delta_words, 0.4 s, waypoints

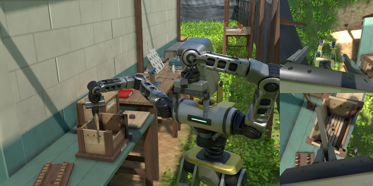R -293 619 1579, -11 90 42, 97 1 24, 12. L 170 395 987, 0 100 0, -79 0 61, 110. Base. Camera 906, -1 30 95, 100 5 0

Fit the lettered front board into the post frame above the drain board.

R right 97 down 8 away 77 cw 26 close 12 L right 0 B500500500
